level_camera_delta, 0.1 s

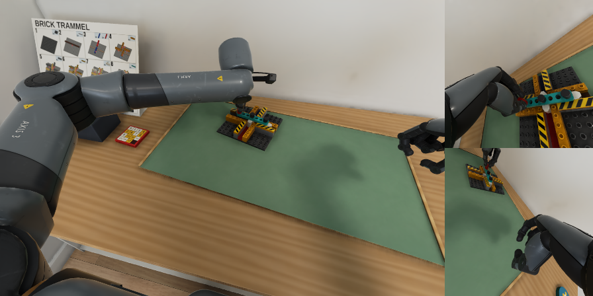R 433 335 277, 0 100 0, -20 0 98, 8, tips 17 29 108, 25 63 109, 6 44 75, -13 40 66. L 62 378 547, 0 100 0, -16 0 -99, 7, tips 18 -34 124, 24 -57 125, 6 -59 125, -13 -41 59. Base. Camera 458, 0 73 68, 100 0 0

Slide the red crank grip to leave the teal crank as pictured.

R500500500500500500501t500501500i499500500m500500500r500500500 L500499500500500500501t500501500i500498500m500498500r500500501 B500500500
